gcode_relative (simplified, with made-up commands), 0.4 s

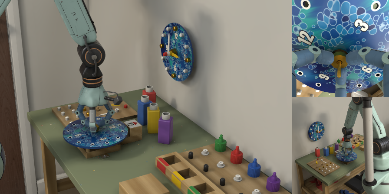R 351 -56 68, 1 0 -100, -100 -5 -1, 20, tips 0 -19 132, 15 9 132, -15 9 132. Base. Camera -145 -1325 779, 43 81 -41, 88 -47 1

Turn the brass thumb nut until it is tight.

G91 G1 X0.0 Y0.0 Z0.0 A0.0 B0.0 C0.0 S31.5
M100 (thumb) 0.0 -6.1 0.7
M100 (index) 6.3 3.1 1.2
M100 (middle) -6.3 3.7 1.1
